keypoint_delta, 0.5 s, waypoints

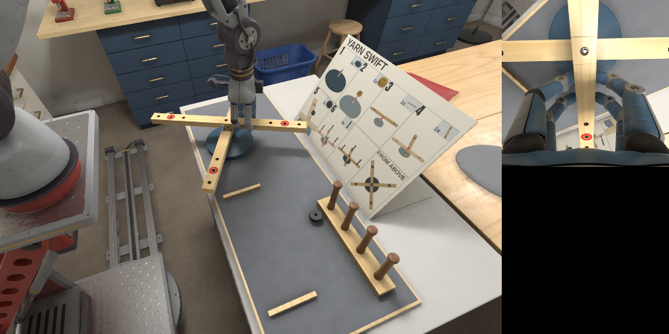R -37 506 619, 0 100 0, 16 0 99, 24, tips 19 -20 146, 18 20 146, -18 20 146, -18 -20 146. Base. Camera 608, -3 75 66, 100 4 0

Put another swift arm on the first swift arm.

R502514500502500515497500486t500520491i500471486m500471486r500527488 B500500500
